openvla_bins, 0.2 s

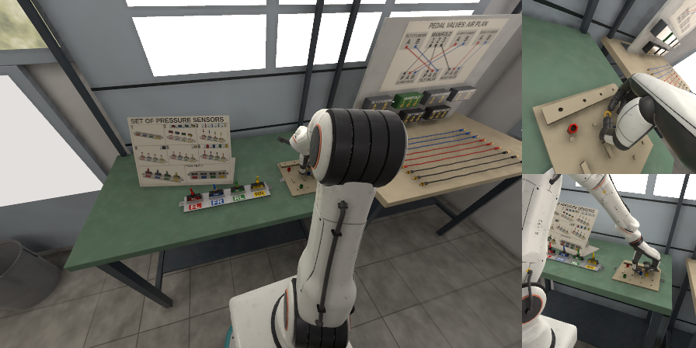R 229 -19 919, 1 70 71, 67 -53 52, 6, tips 24 47 155, 25 86 156, 9 61 105, -14 57 94, -31 56 85. Base. Camera 1492, 0 -72 -70

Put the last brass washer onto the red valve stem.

128 128 128 128 128 128 8 128 130 127 128 127 128 128 128 128 128 128 128 128 128 128 128 128 128
